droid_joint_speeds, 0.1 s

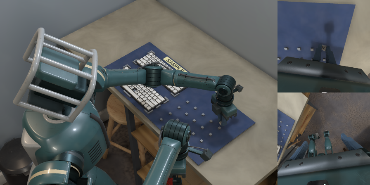R joints 120 41 -95 108 -63 97 -111, 390 -146 289, 0 0 -100, 0 -100 0, 110. L joints 61 30 -49 66 56 -100 53, 578 265 42, 0 0 -100, 49 -87 0, 15. Torso joints 372. Base. Camera 385 -846 1395, -8 68 -72, 100 4 -7

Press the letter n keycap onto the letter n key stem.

[0.00, 0.01, 0.00, 0.00, 0.00, 0.00, -0.01, 0.00, -0.34, 0.76, 0.06, 1.10, 0.43, -0.13, 0.45, 0.90, -0.002, 0.000, 0.000, 0.00]
